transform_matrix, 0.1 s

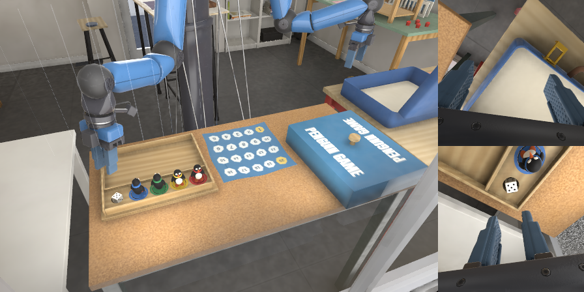R 271 -652 147, 5 -19 -98, 95 30 -1, 30. L 451 384 169, 0 0 -100, 0 100 0, 94. Base. Camera 855 -824 655, -54 55 -64, 71 70 0
right matrix: -0.299 0.953 0.052 0.271 0.933 0.303 -0.194 -0.652 -0.201 -0.009 -0.980 0.147; gripper: 0.030
left matrix: -1.000 0.001 0.000 0.451 0.001 1.000 0.000 0.384 0.000 0.000 -1.000 0.169; gripper: 0.094
base: 0.000 0.000 0.000

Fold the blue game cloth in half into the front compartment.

right matrix: -0.299 0.953 0.053 0.270 0.933 0.303 -0.191 -0.652 -0.198 -0.008 -0.980 0.147
left matrix: -1.000 0.001 0.000 0.451 0.001 1.000 0.001 0.383 0.000 0.001 -1.000 0.170
base: -0.002 -0.002 -0.041
